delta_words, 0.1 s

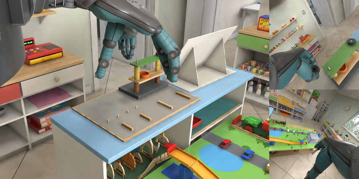R 2 197 470, 0 100 0, 100 0 7, 96, tips 15 -12 123, 21 106 124, 4 106 125, -13 107 122. L -25 462 1285, 1 100 -1, 49 -1 -87, 22, tips 16 -28 124, 24 -65 125, 6 -65 125, -10 -42 56. Base. Camera 682, 0 44 90, 100 -1 0

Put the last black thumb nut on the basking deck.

R right 0 L right 25 up 38 away 10 tipaway 0 close 15t501487496i499507498m500508497r500500500
